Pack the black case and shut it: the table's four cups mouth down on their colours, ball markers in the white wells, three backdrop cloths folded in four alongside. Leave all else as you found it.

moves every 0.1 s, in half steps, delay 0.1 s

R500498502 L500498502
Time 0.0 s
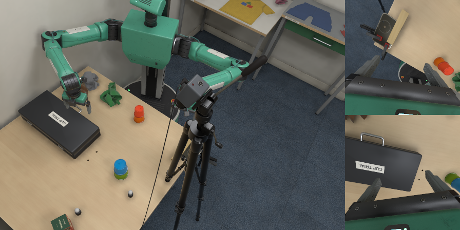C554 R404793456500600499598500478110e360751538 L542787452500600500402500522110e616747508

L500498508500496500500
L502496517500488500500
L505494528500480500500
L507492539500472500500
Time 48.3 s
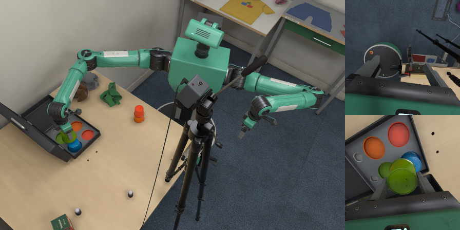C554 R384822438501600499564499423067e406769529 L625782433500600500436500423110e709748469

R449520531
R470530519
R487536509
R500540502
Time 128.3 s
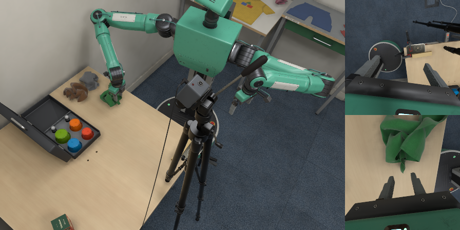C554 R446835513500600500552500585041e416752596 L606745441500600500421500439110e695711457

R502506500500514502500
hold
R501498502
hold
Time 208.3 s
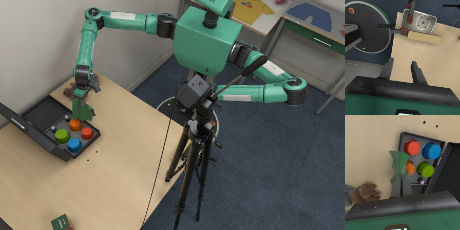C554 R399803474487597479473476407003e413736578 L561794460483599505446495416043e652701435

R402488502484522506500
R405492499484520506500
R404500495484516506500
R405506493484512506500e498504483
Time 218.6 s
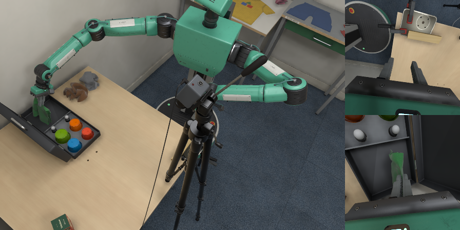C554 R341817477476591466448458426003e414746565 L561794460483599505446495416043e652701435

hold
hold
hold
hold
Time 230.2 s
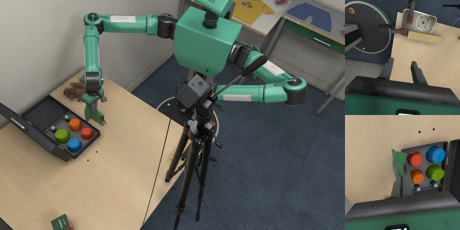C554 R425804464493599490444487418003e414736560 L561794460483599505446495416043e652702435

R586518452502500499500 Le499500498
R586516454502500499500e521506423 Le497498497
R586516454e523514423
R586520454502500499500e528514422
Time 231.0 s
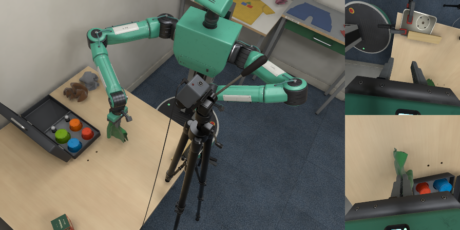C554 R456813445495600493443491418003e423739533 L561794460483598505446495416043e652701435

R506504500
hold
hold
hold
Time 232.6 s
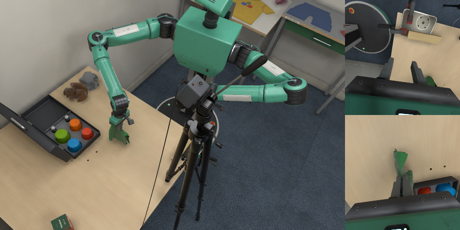C554 R458818445495600493443491418003e424741532 L561794460483598505446495416043e652701435

R512520511
R512514517
R514510520
R517508523
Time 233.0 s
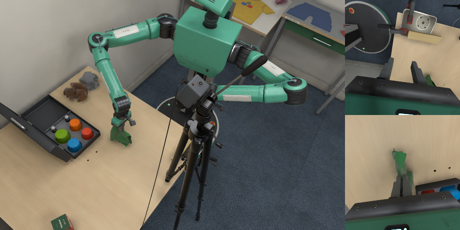C554 R460822448495600493443491418003e424743533 L561794460483598505446495416043e652701435

R518506525498500501500
R521504530
R521502532496500501500
R521502532495500503500
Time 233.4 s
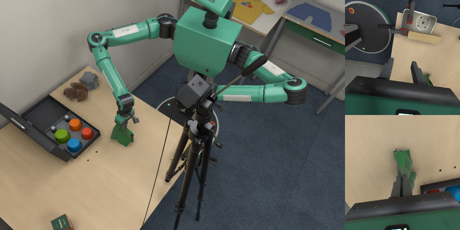C554 R464824453494599491443489418003e422743536 L561794460483598505446495416043e652701435

R521504532
R523504533497500503500
R521504532497500503500
R521504532495500503500e499498506
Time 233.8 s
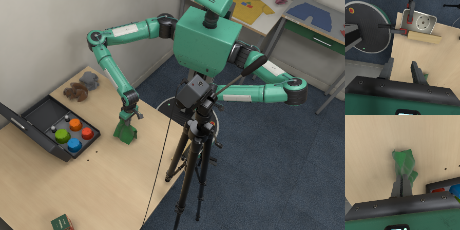C554 R468825460492599488444485419003e421744539 L561794460483598505446495416043e652702435

R521506530
R522508528495500503500
R520512528
R518512527495500503500
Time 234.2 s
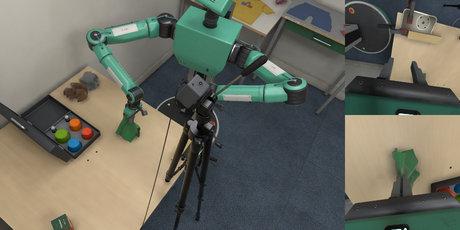C554 R472827465490598485444482419003e420744541 L561794460483598505446495416043e652701435

R518516527495500503500
R518518527495500503500
R518520525497500503500
R516520525495500503500
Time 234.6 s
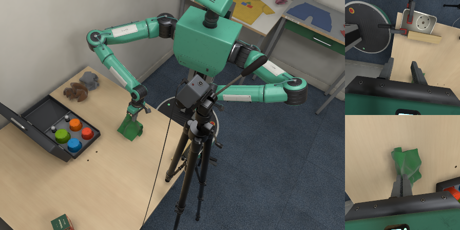C554 R476831471487598482444478420003e420747542 L561794460483598505446495416043e652701435

R518520525495500503500
R518520525495500503500
R518520525495500503500
R516520525495500503500
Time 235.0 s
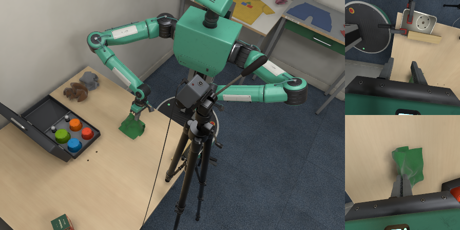C554 R479836476485597479445474421003e420751543 L561794460483598505446495416043e652701435

R516520527495500503500
R518520527495500503500e503512497
R518522525497500503500
R517520523497500503500
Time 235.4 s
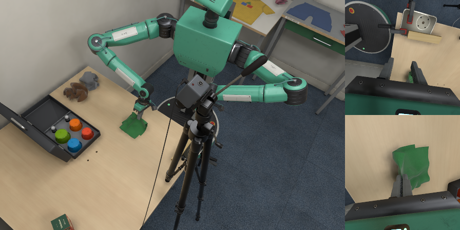C554 R483840481483596476446470421003e421754543 L561794460483599505446495416043e652701435

R515518522495500503500
R514516520495500503500
R512516519495500503500
R514516520495500503500
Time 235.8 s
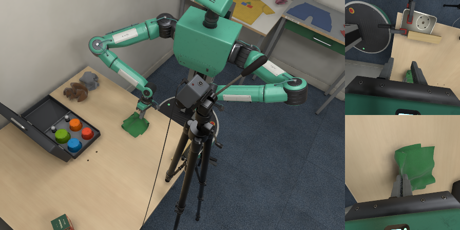C554 R486844485481594473446467422003e421758543 L561794460483598505446495416043e652701435

R514516518495500503500
R513516516495500503500
R509514515495500503500
R507510512497500503500
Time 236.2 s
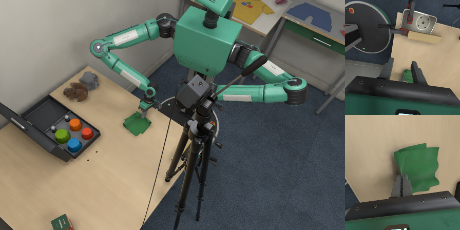C554 R488848488479593470447463424003e422762543 L561794460483598505446495416043e652701435

hold
hold
hold
hold
R501498502500500500517
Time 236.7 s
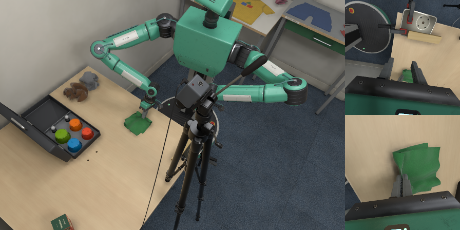C554 R488849488478593469447463424003e423763543 L561794460483598505446495416043e652701435

hold
hold
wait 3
R501494502
R503486505
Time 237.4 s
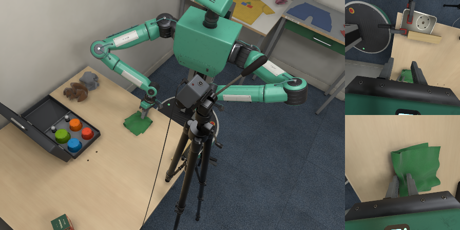C554 R488848489478593469447463424020e423763543 L561794460483598505446495416043e652701435

R504478507
R504472507
R502472507
R501472502500500498508
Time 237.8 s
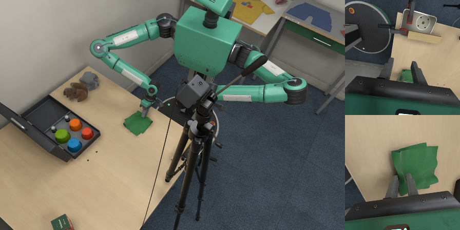C554 R489844490479593469447463424020e422761543 L561794460483598505446495416043e652701435

R492470492508500494500e494468500
R482466481517500490514
R474464471522500485500
R470468464525500484505
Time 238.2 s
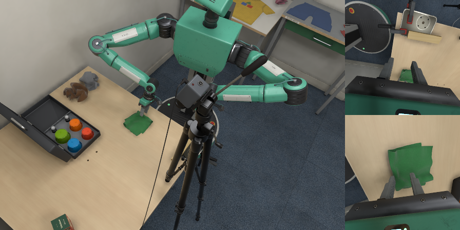C554 R487838487484596477446472421037e420753544 L561794460483598505446495416043e652701435

R464482454523500483500
R457500448518500486500
R454518445516500487500
R454524443515500489504
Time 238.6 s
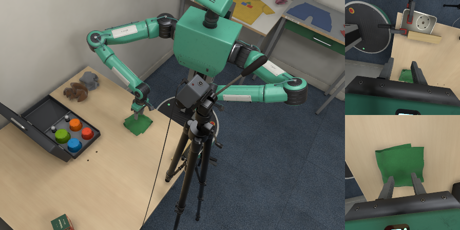C554 R479836477495600492443490418042e420749543 L561794460483598505446495416043e652701435

R463524451512500493500
R472518464507500496500e510504476
R484510482
R495500495500500500500
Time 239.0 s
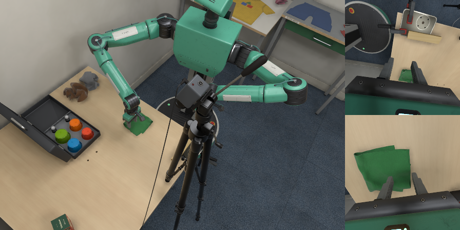C554 R471840468500600500443500418046e422750539 L561794460483599505446495416043e652701435

hold
R501498502
R500498502 L498500501500500500503
R493490511499500498500 L483508502500500498500
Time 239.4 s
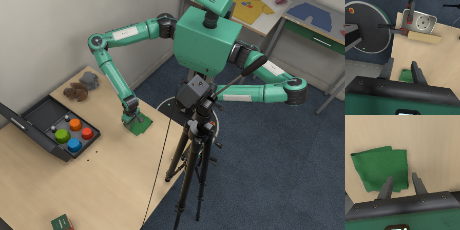C554 R471840468500600500443500418046e422750539 L561794460483598505446495416045e652701435

R486480523495500495500 L466518504499500496500
R479468536494502492500 L445530505497502495500
R472462545492502492500 L429536505498502493500
R472458547490500491500 L424540506498502493500e387512484
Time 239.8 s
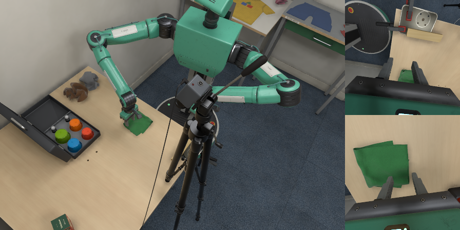C554 R467836473504600496443499418046e417748550 L553799460486599504446496416046e636703431

R472458547490500491500 L424540506498502493500
R471456548490500489500 L424540506496502493500
R473456549490500489500 L427540504496502493503
R474456547492500490500 L425540504498502493500
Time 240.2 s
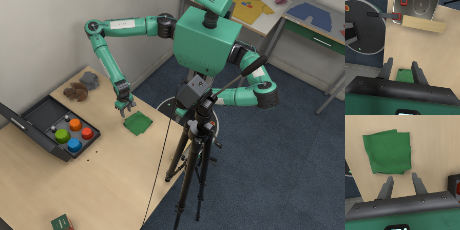C554 R461827483511599489442497418046e413744570 L536807461493600502444498417046e613707430

R474456547492500492497 L425542504497502495500
R474456547490500489500 L425542504497502495500e406538514
R478456546489502487500 L427542504497502495500e409536518
R481458543487504484500 L429544505497502495500
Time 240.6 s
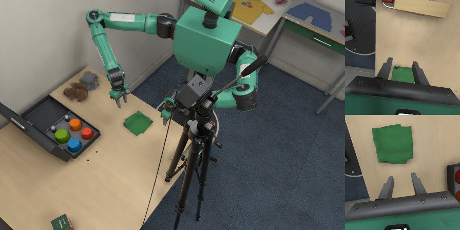C554 R455818492518597482442495419043e414741589 L520817462498600501443500418049e594715433

R483460541486506482500 L431550503
R483460541484506482500 L436554500498500500500
R485458542484506480497 L436556500
R485458542484506480500 L437558503
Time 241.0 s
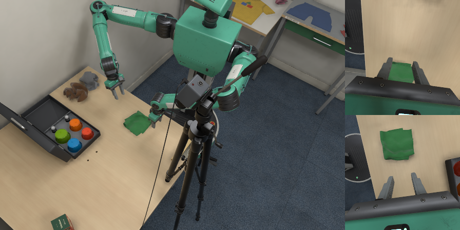C554 R451810501529591471438494422043e418739609 L505827462500600500443500418049e579726437

R486458540484506480500 L440558501
R489466534487504484500 L451548500
R494474525490502489500 L463536501
R499484514 L482520499
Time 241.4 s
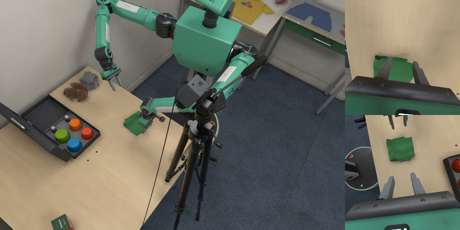C554 R448803509539583461435495424040e424738623 L493839463500600500443500418049e570736442

R501492504499500498500 L496506499
hold
L502498500500500500500
hold
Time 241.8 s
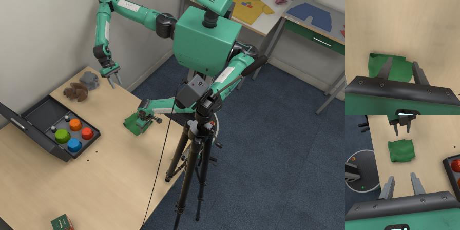C554 R448801510540582459435495424040e424738623 L491840463500600500443500418049e569737442

hold
hold
hold
R504498501 L504496499
hold
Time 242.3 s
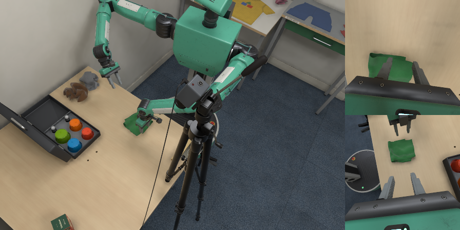C554 R447802510540582459435495424040e424738623 L491840463500600500443500418049e569737442

R504498501
hold
hold
L502504500
L503512503500500500497
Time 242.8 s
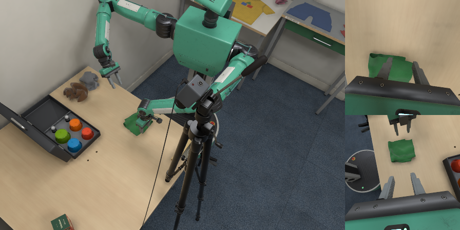C554 R448802510540582459435495424040e424738623 L491841462500600500443500418049e569738442

L503520503
L501522502500500502497
L501524502
L503524505
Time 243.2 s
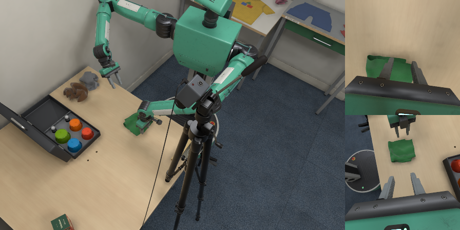C554 R448802510540582459435495424040e424738623 L491845463500600500443500418043e568741443

L503520505
L501516502
hold
hold
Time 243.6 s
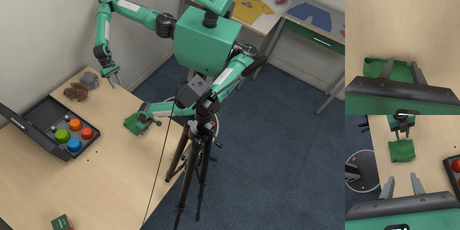C554 R448802510540582459435495424040e424738623 L491849463500600500443500418043e568744443

hold
L504498501
L504500501
L502504500
L502506500
L501504502
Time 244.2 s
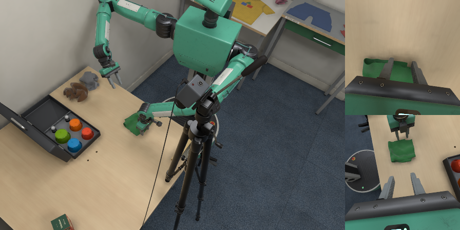C554 R448802510540582459435495424040e424738623 L491850463500600500443500418043e568744444

L501504502e504522499
L502504500e507526498
L504506501e504522499
L502504500500500500500
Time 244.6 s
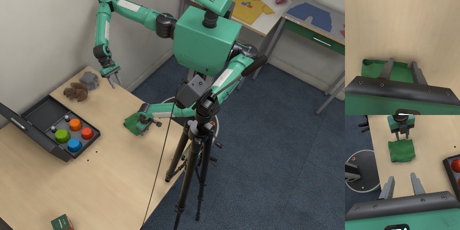C554 R448802510540582459435495424040e424738623 L491851463500600500443500418043e569747443

L503504503
L503504503
L504506501
L502498500
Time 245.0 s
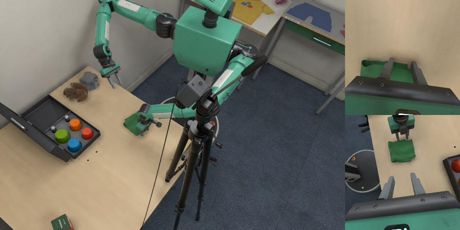C554 R448802510540582459435495424040e424738623 L491852463500600500443500418043e569748443

hold
hold
hold
hold
hold
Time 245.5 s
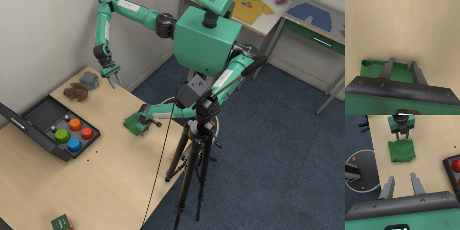C554 R448802510540582459435495424040e424738623 L492852463500600500443500418043e569748443

hold
L504500501
L504502501
L502502500
L502504500500500500494
hold
L502502500498500500496
L502504500
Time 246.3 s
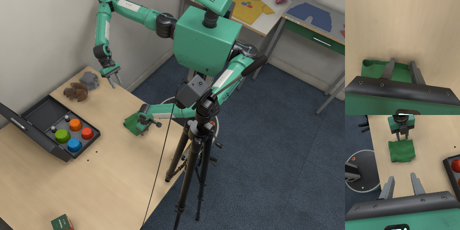C554 R448802510540582459435495424040e424738623 L492852464500600500443500418033e569748443

L502504500500500500497
hold
L502504499500498500497
hold
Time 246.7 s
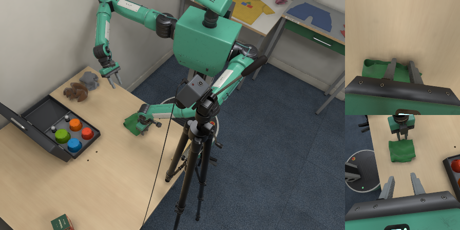C554 R448802510540582459435495424040e424738623 L492852464501600501443501418028e569749443

L502502499498500501495
hold
L502504499498500501496
hold
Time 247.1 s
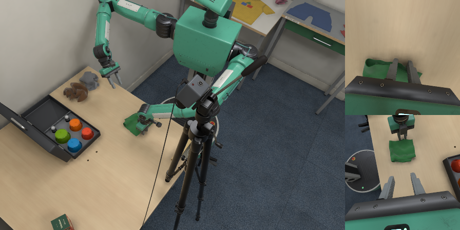C554 R448802510540582459435495424040e424738623 L492852464500600500443500418019e569748443

L502504499500500500494
hold
L502504499498500500496
hold
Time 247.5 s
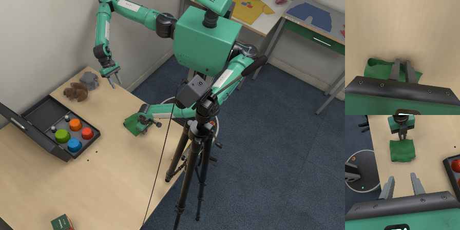C554 R448802510540582459435495424040e424738623 L492852464500600501443501418010e569748443

L502504500498500500497
hold
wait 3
L504502501
hold
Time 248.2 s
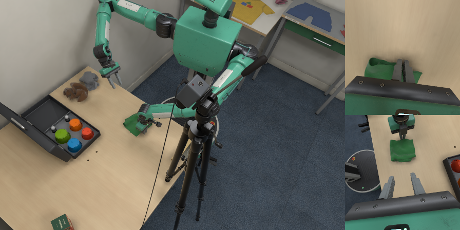C554 R448802510540582459435495424040e424738623 L491852464501600500443500418005e568748443

L502504500
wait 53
L502500500
L504500499
L504498499500498502495
L506496500
L506494500500500500500
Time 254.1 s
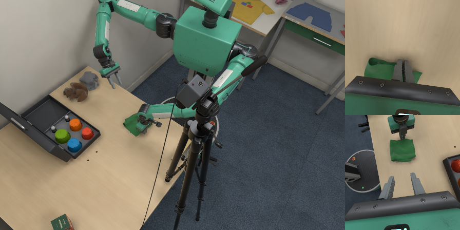C554 R448802510540582459435495424040e424738623 L492852463500600500443500418002e569748443

L505492497
L505490497
L509490496
L511490497
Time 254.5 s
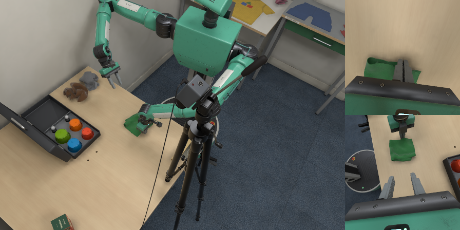C554 R448802510540582459435495424040e424738623 L493850463500600500443500418002e570747442

L510490494
L510490494
L512490495
L511490497
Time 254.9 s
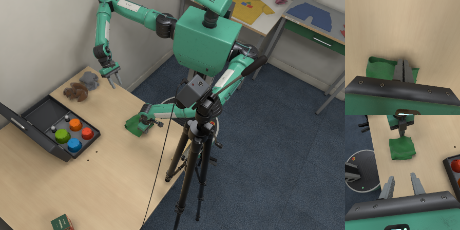C554 R448802510540582459435495424040e424738623 L494849461500600500443500418002e572745441

L509490496
L507492496
L507492498
hold
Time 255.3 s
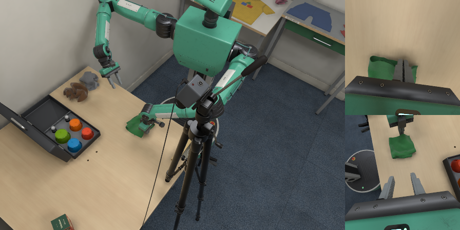C554 R448802510540582459435495424040e424738623 L496847460500600500443500418002e573744440

hold
hold
R507496498499502498500 L507486498
R510494494495504497500 L509472496
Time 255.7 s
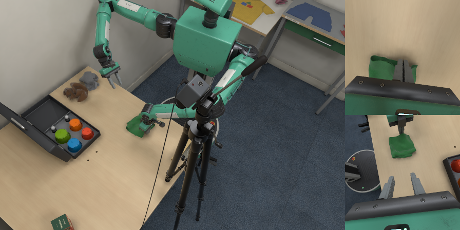C554 R448801509541582459434495425040e424738623 L496846460500600500443500418002e574743439

R513492491493506494500 L514456493
R516490487492506492500 L518446494
R518488486490506491500 L519440490
R518488486490508491500 L519442490
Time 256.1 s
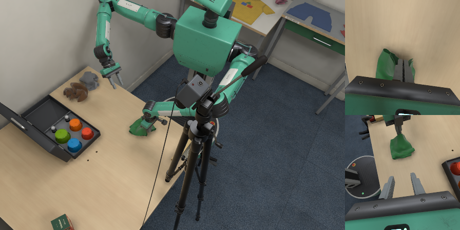C554 R450800507543577453431494428040e424738624 L499836459500600499443500418002e578736437

R517490488490508491500 L518440492502500500500
R517490488490508491500 L518440492
R518490486490508491500 L518440492
R516488485492508492500 L516440492
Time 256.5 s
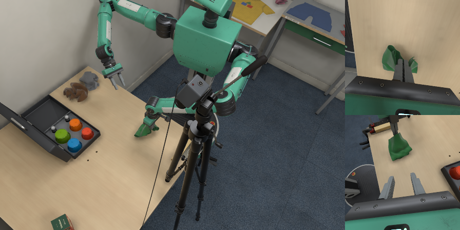C554 R454798504545570445426494433040e425738625 L503824457500600500443500418002e584728434

R516488487492508492500 L515440491e519460497
R516488487490508491503 L512438495500502500500
R518488486490508491500 L511432497
R518490486490508491500 L511430499500502500500
